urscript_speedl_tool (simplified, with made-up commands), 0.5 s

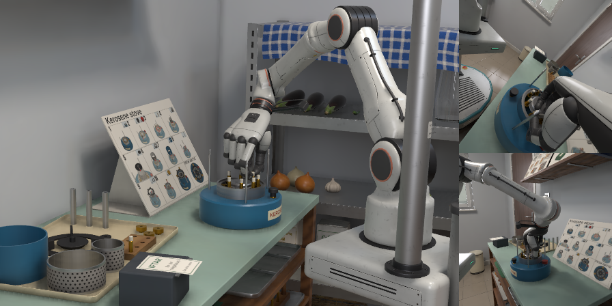R 72 502 1997, -4 100 -6, -45 -7 -89, 6, tips 24 47 154, 25 87 157, 9 61 105, -14 57 94, -31 56 84. Base. Camera 607, 0 21 98, 100 -2 0

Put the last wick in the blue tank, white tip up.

speedl(in_tool([-0.002, 0.012, -0.050, 0.00, 0.00, 0.00]), a=5)
rq_move(244)
set_thumb([0.000, 0.000, 0.000])
set_index([0.000, 0.000, 0.000])
set_middle([0.000, 0.000, 0.000])
set_ring([0.000, 0.000, 0.000])
set_little([0.000, 0.000, 0.000])
set_base([0.000, 0.000, 0.000])
